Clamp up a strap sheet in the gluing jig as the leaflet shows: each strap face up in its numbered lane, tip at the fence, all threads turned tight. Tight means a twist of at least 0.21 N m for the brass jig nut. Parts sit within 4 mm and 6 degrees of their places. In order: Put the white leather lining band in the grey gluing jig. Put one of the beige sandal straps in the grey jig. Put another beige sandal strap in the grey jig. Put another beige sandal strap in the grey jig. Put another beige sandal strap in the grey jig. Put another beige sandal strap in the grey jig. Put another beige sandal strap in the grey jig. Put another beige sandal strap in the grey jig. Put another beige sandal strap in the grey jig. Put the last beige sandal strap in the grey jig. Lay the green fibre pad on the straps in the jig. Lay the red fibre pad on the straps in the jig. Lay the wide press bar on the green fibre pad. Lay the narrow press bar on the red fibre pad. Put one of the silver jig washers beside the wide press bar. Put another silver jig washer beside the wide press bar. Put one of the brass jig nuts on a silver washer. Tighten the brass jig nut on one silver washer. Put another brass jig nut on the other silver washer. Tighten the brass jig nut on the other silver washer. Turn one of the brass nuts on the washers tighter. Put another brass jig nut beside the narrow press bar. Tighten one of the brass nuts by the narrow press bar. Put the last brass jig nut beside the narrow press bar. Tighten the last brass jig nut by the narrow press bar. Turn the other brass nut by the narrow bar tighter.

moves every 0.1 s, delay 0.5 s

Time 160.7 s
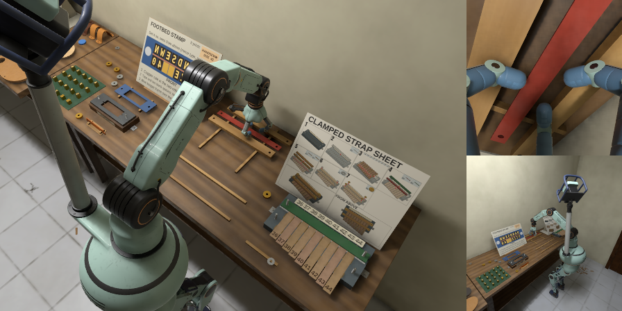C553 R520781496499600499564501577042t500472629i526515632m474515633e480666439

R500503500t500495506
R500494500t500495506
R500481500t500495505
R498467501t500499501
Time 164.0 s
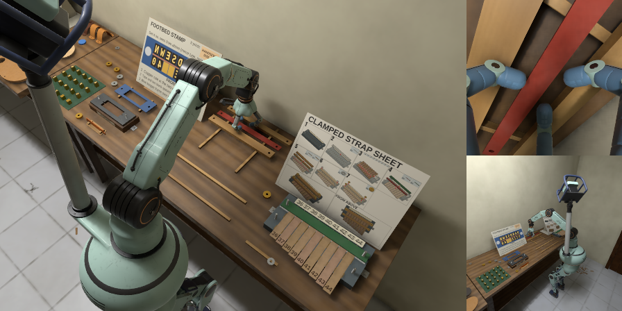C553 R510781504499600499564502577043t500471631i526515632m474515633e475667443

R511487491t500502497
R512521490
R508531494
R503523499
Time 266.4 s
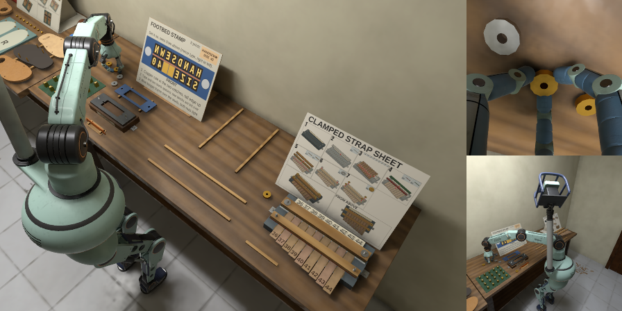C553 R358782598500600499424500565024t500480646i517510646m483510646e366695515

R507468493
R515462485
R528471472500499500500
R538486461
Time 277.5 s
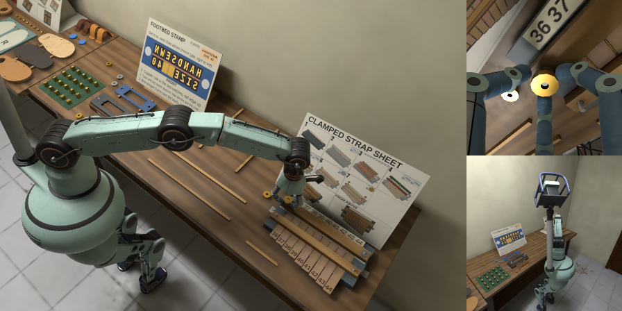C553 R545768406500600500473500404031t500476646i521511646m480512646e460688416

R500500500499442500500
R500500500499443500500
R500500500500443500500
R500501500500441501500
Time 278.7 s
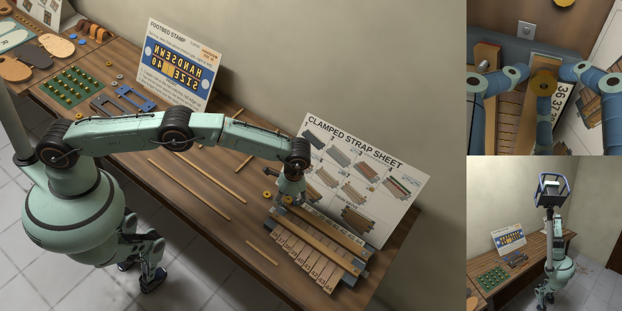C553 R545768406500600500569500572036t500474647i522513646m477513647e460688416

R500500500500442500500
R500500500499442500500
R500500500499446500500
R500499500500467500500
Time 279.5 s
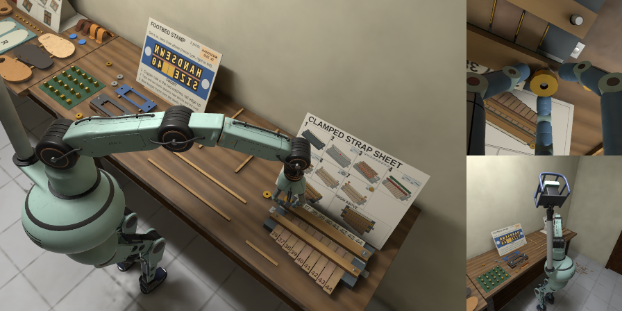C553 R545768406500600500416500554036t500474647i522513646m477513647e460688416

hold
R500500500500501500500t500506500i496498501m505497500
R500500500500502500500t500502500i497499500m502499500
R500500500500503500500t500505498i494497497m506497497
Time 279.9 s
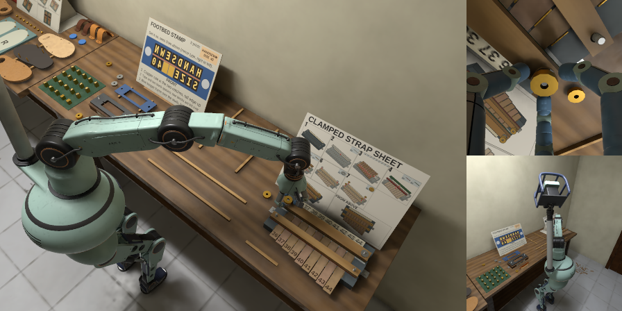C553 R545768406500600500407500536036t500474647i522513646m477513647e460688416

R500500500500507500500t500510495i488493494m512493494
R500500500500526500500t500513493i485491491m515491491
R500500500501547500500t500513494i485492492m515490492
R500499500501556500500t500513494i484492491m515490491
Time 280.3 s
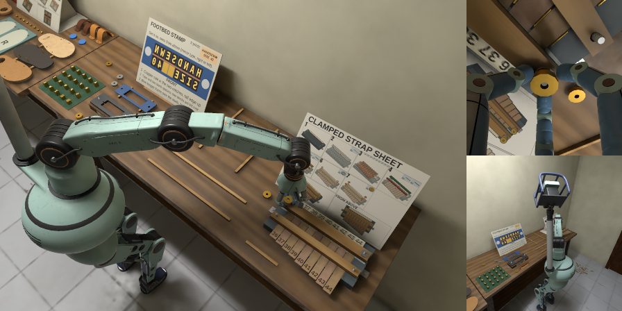C553 R545768406500600500407500538027t500479647i520511647m482511647e460688416

R500499500500558500500t500514494i483491491m516489491
R499499500500558500500
R499499500501559500500
R500499500501558500500t500514493
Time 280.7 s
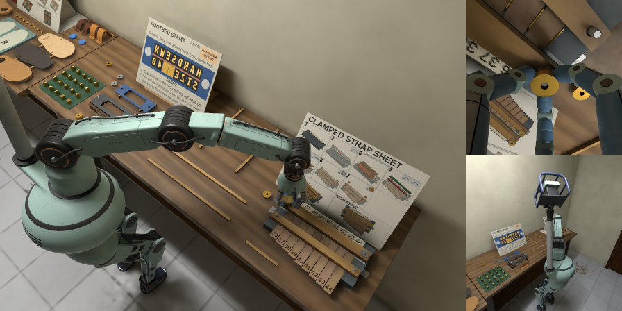C553 R545769406500600500422500563024t500480646i518510646m484510646e461688416

R500499501500558500500
R500499501500558500500
R500499501501558499500
R500499500501558499500
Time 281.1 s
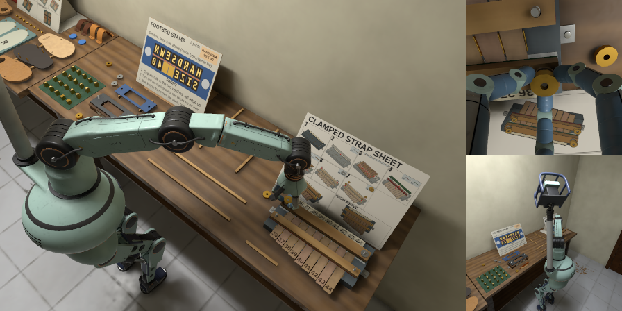C553 R545769406500600500498500600023t500480646i518509646m483510646e461689416

R500499500501558500500
R500499501501558500500
R500499501500559500500
R500499501500558500500
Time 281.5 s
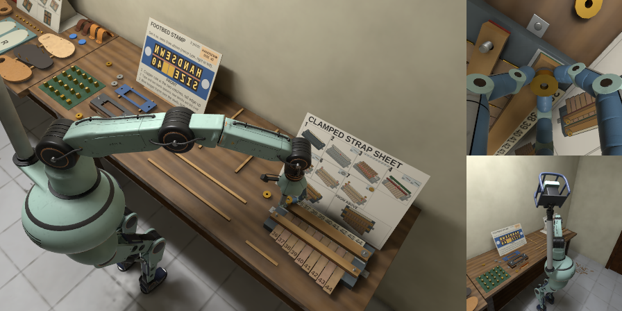C553 R545769406499600500576501565023t500480646i518509646m483510646e461689416

R500499501501558499500
R500499500501559499500
R500499500501558500500i484491491m516488490
R500499501500558500500
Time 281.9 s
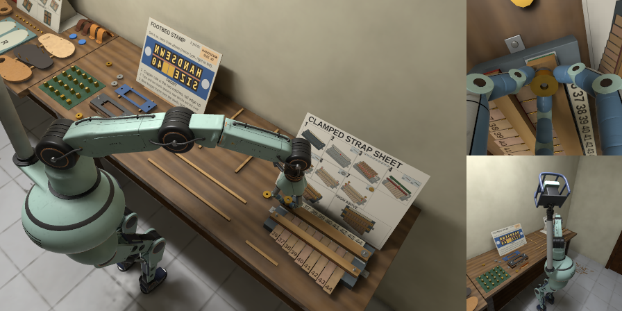C553 R545769406500600500598500482023t500480646i518510646m483510646e461689416

R500499501500559500500
R500499500500559499500
R500499500500558499500
R500499500501558500500
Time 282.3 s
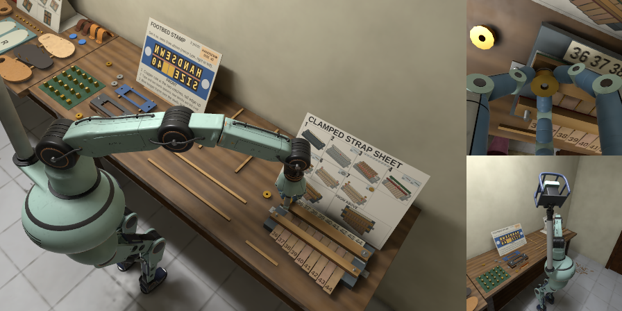C553 R545769406500600500549500413023t500481646i517510646m483510646e461688416

R500499500501559500500
R500499500500558500500
R500499500500554500500
R500499500500533499500
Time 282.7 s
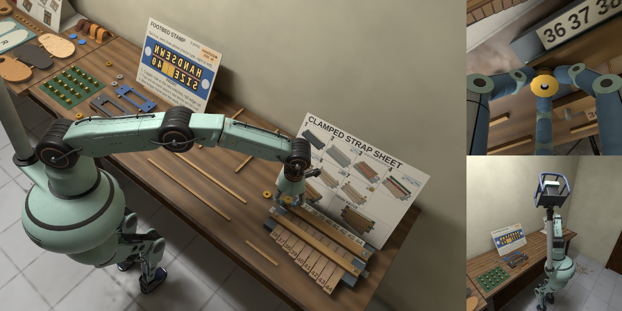C553 R545769406500600500464500407023t500481646i517510646m483510646e460688416

R500499500500512499500
R500499500500502500500
hold
hold
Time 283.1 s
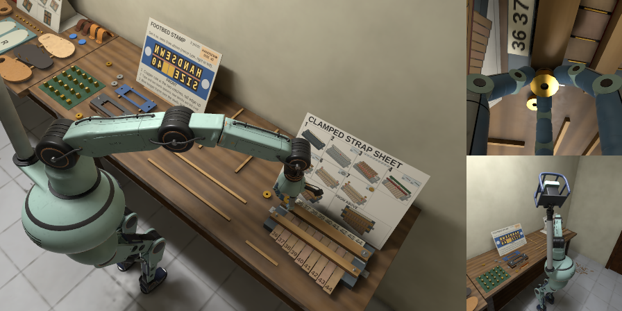C553 R545769406500600500405500469023t500481646i518510646m483510646e461689416

hold
hold
hold
R500498500
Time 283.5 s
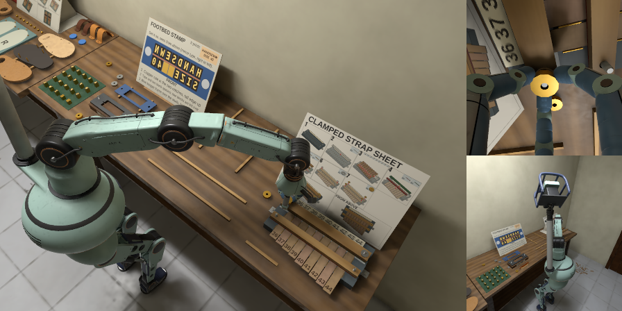C553 R545769406500600500401500488023t500481646i517510646m483510646e460688416

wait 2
Rt500507497i492495496m509494496
R500498500500499500500t500499500i499500500m501500500
R500498500500497500500t500498500i502501500m498501500
R500499500500492500500t500496500i503502500m497502500
R500500500500473500500
R500500500499453500500t500498500
R500500500499444500500t500499500m498501500
R500500500500442500500t500499500i501501500
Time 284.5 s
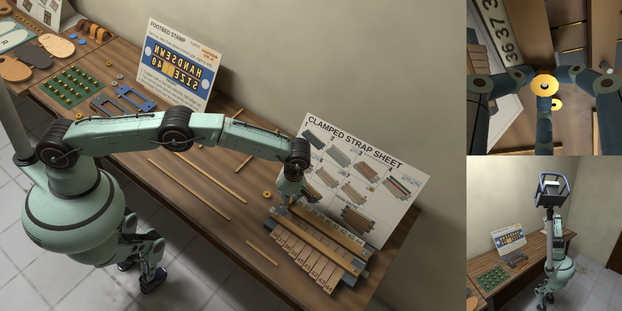C553 R545769406500600500401500486026t500479646i518511646m482510647e460688416

R500501500500442500500t500498500m498501500
R500501500499442500500
R500500500499442500500i501500500
R500500500499442501500
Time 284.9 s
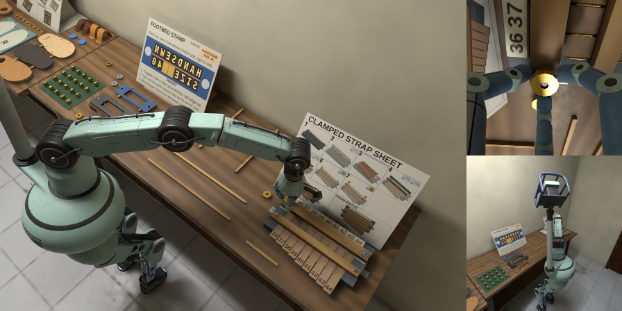C553 R545768406500600500420500440032t500476646i521512646m480512646e460688416

R500500500500442501500
R500500500500442500500
R500500500500442500500
R500500500499442500500
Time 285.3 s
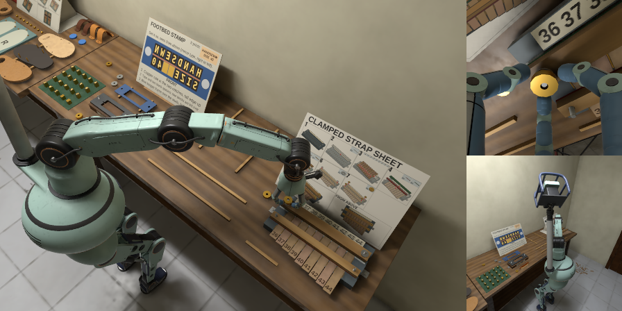C553 R545768406501600500495500400035t500474646i522513646m478513646e460688416

R500500500499442500500
R500500500499442500500
R500500500499442500500
R500500500500443501500
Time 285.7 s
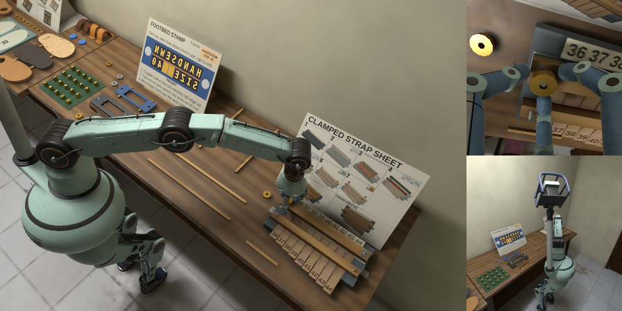C553 R545768406500600500574500433036t500474646i522513646m478513646e461689416

R500500500500442501500
R500500500499441500500
R499500500499442500500
R500500500499442500500
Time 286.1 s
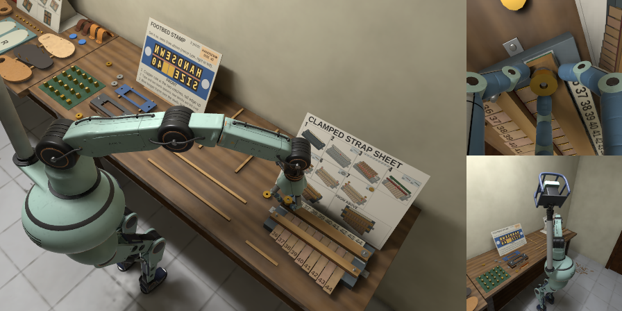C553 R545768406500600500599500515036t500474646i522513646m478513646e460688416

R500500500499442500500
R500500500499441500500
R500500500500441500500
R500500500500442501500
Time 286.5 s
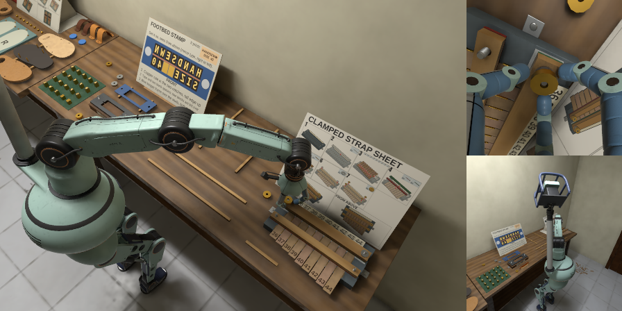C553 R545768406500600500551500586036t500474646i522513646m478513646e461688416

R500500500499442500500
R500500500499446500500
R500500500500466500500
hold
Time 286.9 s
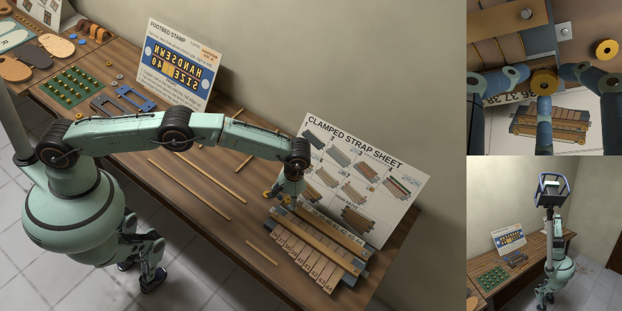C553 R545768406500600500466500594036t500474646i522513646m478513646e460688416

hold
hold
hold
hold
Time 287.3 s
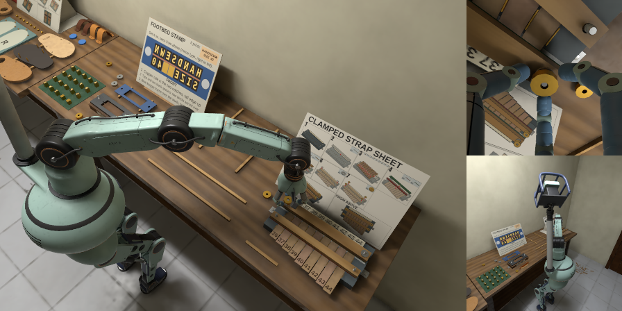C553 R545768406500600500409500541036t500474646i522513646m478513646e461688416

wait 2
Rt500504500i496498500m504498500
hold
Rm504498500
R500500501500501500500t500504500i496498500m504498500
R500500501500503500500t500499500i499500500m501500500
R500500500500507500500t500503498i494497497m506497497
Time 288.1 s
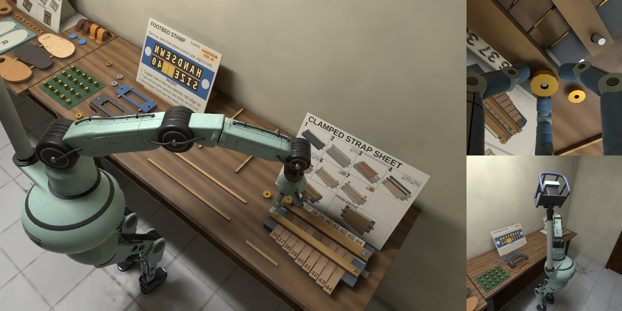C553 R545769406500600500407500537035t500474646i522513646m478513646e461688416

R500501500500526500500t500509496i487493493m512493493
R500500500500547500500t500514494i481489490m518489490
R500500500500556500500t500511496i484492492m515490492
R500500500500558500500t500512495i482491491m516490491
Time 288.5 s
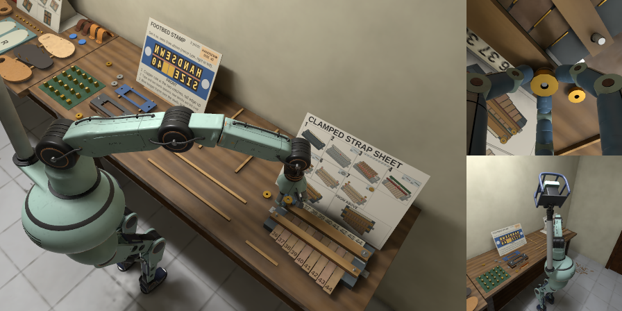C553 R545768406500600500408500538027t500479646i519511647m482511647e461688416

R500500500501559500500
R500500500501558500500m516490491
R500500500500558500500i483492491
R500500500500558500500
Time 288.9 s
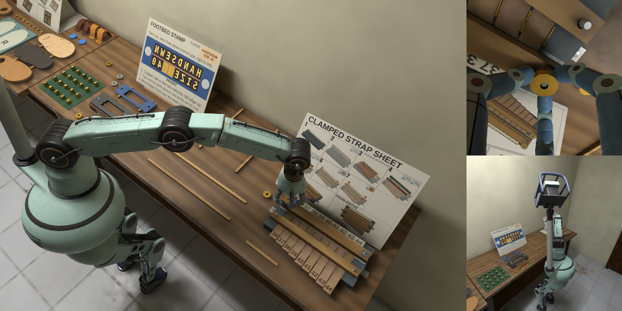C553 R545769406500600500436500577024t500480645i518509646m484510645e461688416

R500500500501558499500
R500500500501558499500
R500500500501559500500
R500500500501558500500
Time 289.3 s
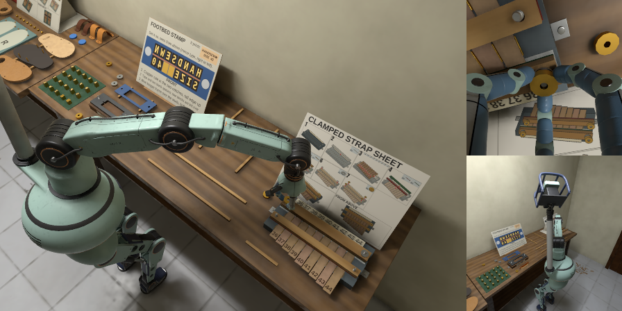C553 R545769406500600500520500598023t500480645i517509646m484510645e461689416

R500500500501558500500
R500500500501558500500
R500500500500558500500
R500500501500558500500
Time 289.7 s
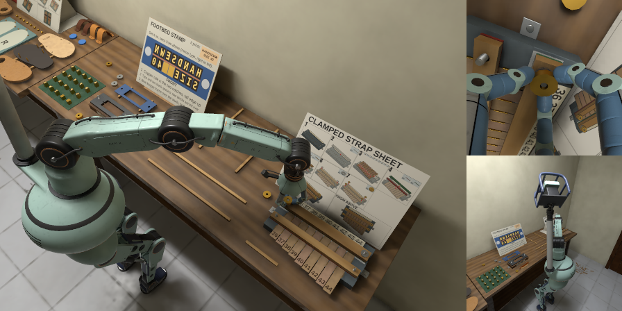C553 R545769406500600500588500547023t500480645i517509646m483510645e461689416

R500500501500558499500
R500500500501558499500
R500500500501558500500
R500500501500558500500
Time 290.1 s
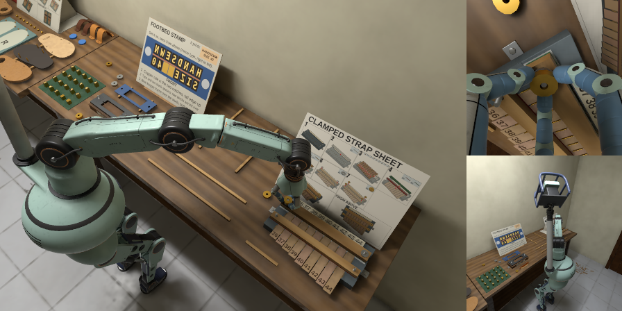C553 R545769406500600500592500462023t500480645i517509646m483510645e461689416

R501500501500559500500
R501500500501558499500
R500500500500557499500
R500500500500557500500
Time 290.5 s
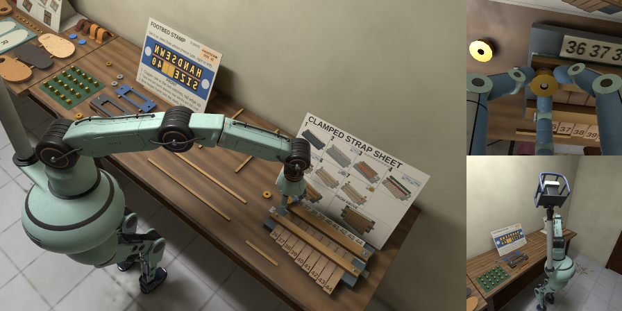C553 R545769406500600501530500404023t500480645i517510646m483510645e461689416

R501500500501559500500
R501500500501555500500
R500500500500533500500
R500500500499511500500
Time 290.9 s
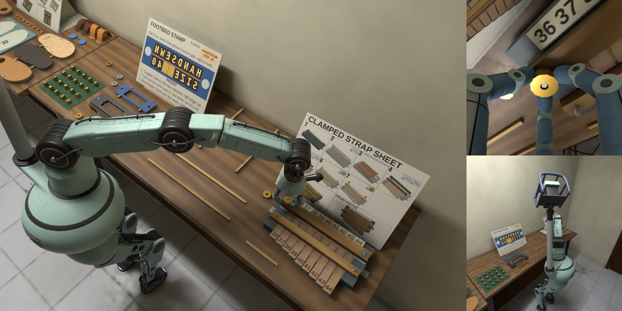C553 R545769406500600500445501417023t500480645i517510646m483510645e460688416

Rt500510496i485494493m513491493
R500500500500500500500t500508497i488495495m511493495
Rt500506497i491496496m508494496
Rt500502499i497498499m503498499
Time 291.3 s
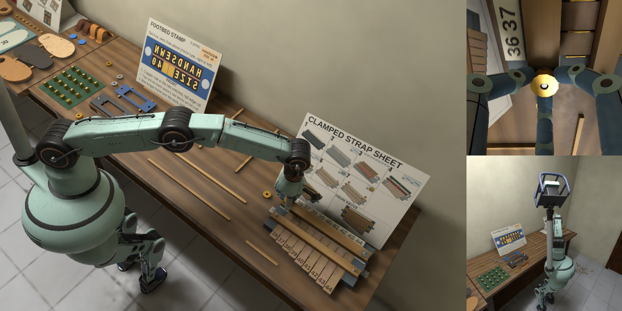C553 R545769406500600500402500483023t500480645i517510646m483510645e461688416

R500500500500499500500t500499500i501500500m500501500
R501500500500497500500t500497500i503501500m498502500
R501500500500492500500
R500500500500475500500
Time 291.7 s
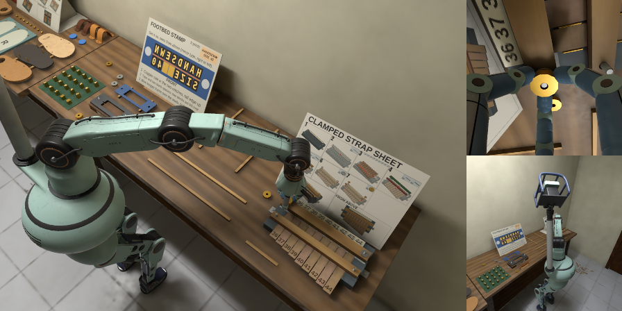C553 R545769406500600500401500487024t500480646i517510646m483510646e461688416

R500500500500456500500
R500500500500447500500
R500500500499446500500
R500500500499445500500i501501500m498500500
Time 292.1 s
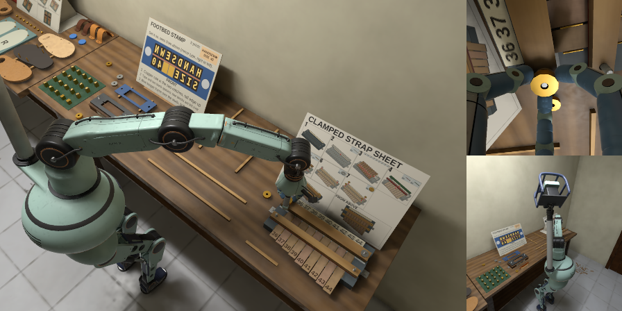C553 R545769406500600500402500481029t500477646i520511646m481512646e461689416

R500500500500446500500t500499500
R500500500500445500500
R500500500499446500500t500498501
R500500500499446500500i501501501m499501501
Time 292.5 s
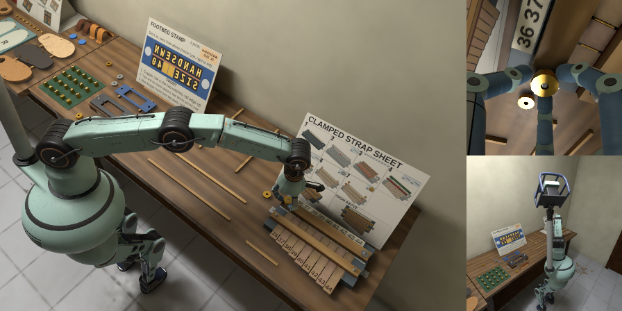C553 R545769406500600500440500420030t500477645i520511646m481512646e461688416

R500500500500446501500
R500500500500446501500
R500500500500446500500
R499500500499445500500
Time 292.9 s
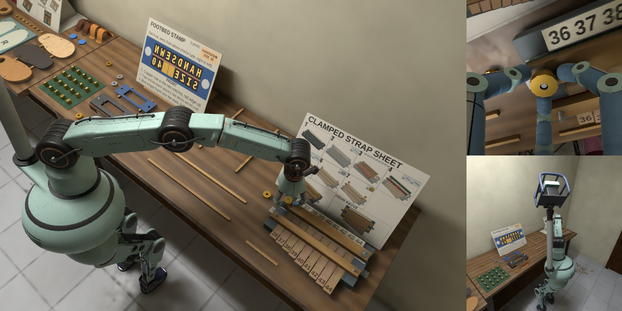C553 R545769406500600500519500402033t500476646i521512646m479512646e461688416

R500500500499446500500
R500500500500446500500
R500500500500446500500
R500500500499446500500
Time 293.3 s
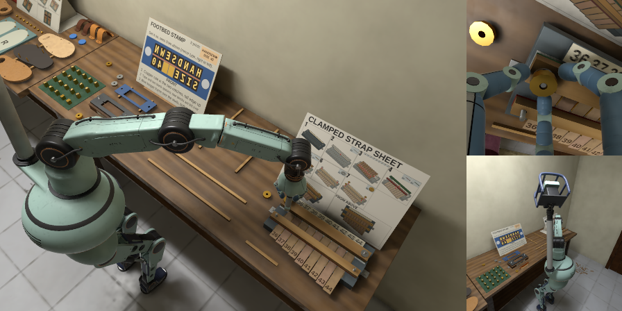C553 R545769406500600501585500447035t500474646i522513647m478513647e461689416

R500500500499446500500
R500500500499446501500
R500500500499446501500
R500501501500445500500
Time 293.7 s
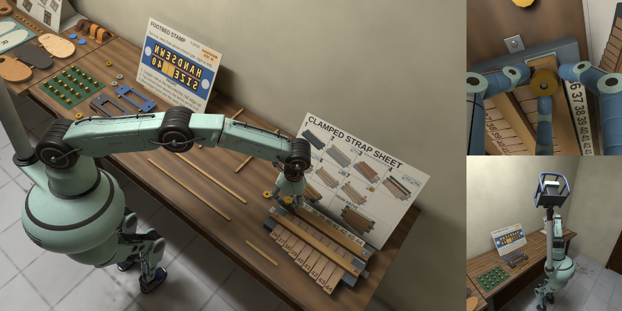C553 R545769406500600501596500527035t500474646i522513647m478513647e461688416

R500500500500445500500
R500500500499445500500
R500500500499446500500
R500500500499446500500
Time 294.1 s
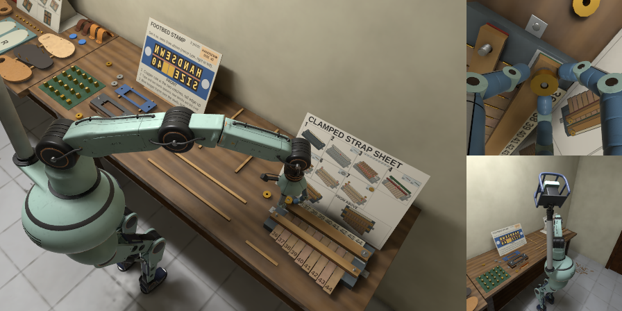C553 R545769406500600500546500589035t500474646i522513647m478513647e461689416

R500500500500446500500
R500500500500445500500
R500500500499450500500
R500500500499469500500
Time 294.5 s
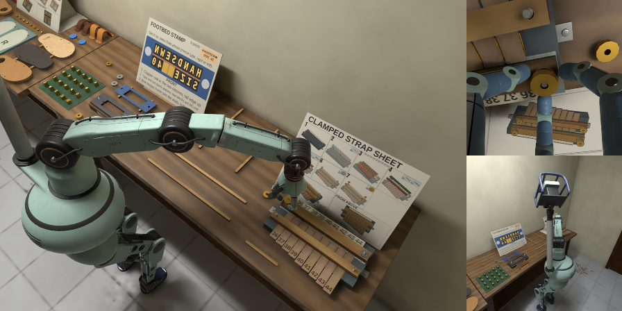C553 R545769406500600500466500594035t500474646i522513647m478513647e461689416

R500500500500489500500
hold
R500500500500500500500
Rt500505500i495497500m505497500
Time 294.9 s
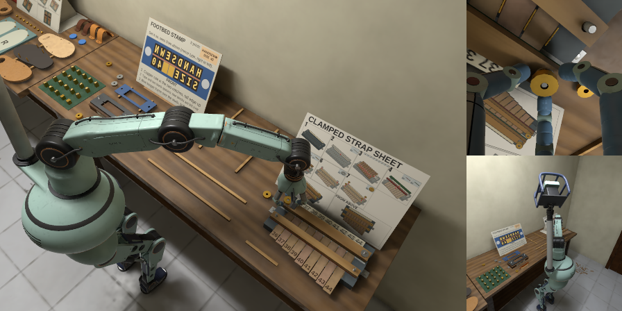C553 R545769406500600500409500541035t500474646i522513647m478513647e461688416

hold
R500500500500501500500t500505500i495497500m505497500
Rt500501500i497498499m502498499
R500500500500501500500t500505498i492495496m507495496
R500500500500502500500t500509496i487493493m512493493
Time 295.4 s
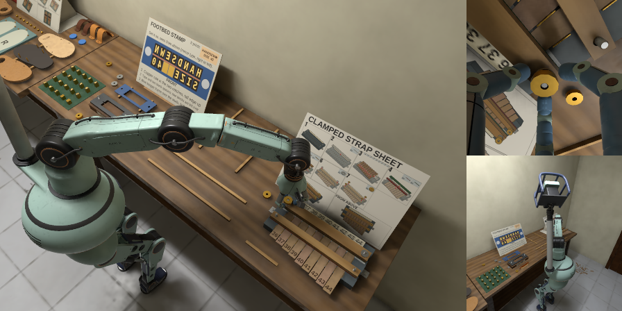C553 R545769406500600500405500531035t500475646i522513647m478513647e461688416

R500500500500507500500t500511495i486492492m514492493
R500499500500525500500
R500499500501544500500
R500499500501553500500i485492492m513492493
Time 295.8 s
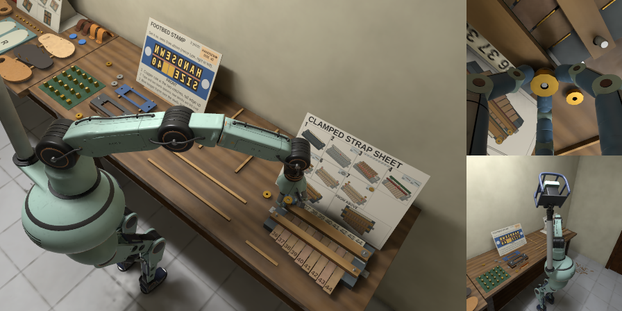C553 R545769406500600500405500532027t500479647i519511647m482511647e461688416

R500499500500554500500t500512494i483492491m515490491
R500499500500554500500t500514493i481491490m517489490
R500499500500555500500
R500499500501555499500t500513494
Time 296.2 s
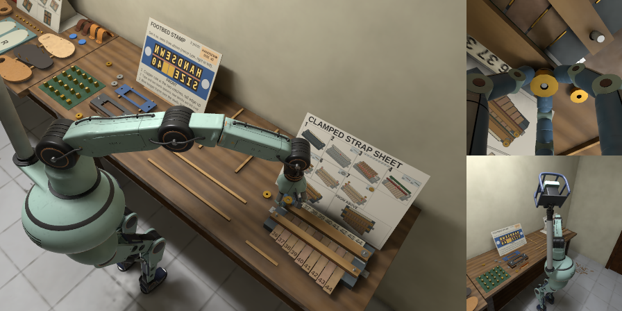C553 R545769406500600500417500556024t500480646i518509646m483510646e461688416

R500499500501555499500
R500499500501555500500
R500499500500554500500
R500499500500554500500
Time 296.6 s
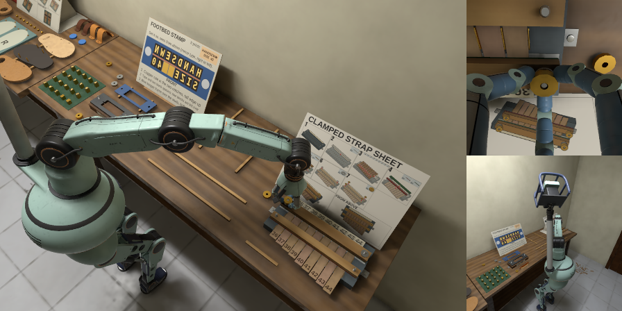C553 R545769406500600500485500599023t500480646i517510646m483510646e461689416

R500499500501555500500
R500499500501555500500
R500499501501555500500
R500499501500555499500
